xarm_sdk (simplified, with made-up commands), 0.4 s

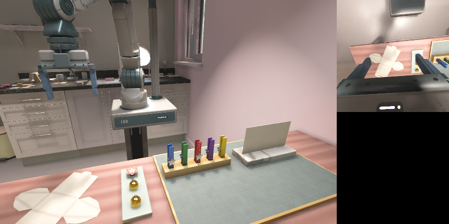R 431 -200 256, 0 0 -100, 0 100 0, 110. Base. Camera 967 -54 363, -91 25 -33, 27 96 -1
arm.set_servo_cartesian([431.4, -200.1, 256.4, -180.0, 0.0, -180.0])
arm.set_gripper_position(850)
base.move(0.0, 0.0, 0.0)

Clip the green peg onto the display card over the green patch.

arm.set_servo_cartesian([430.7, -200.1, 256.9, -180.0, 0.0, -180.0])
base.move(44.1, 0.0, 0.0)
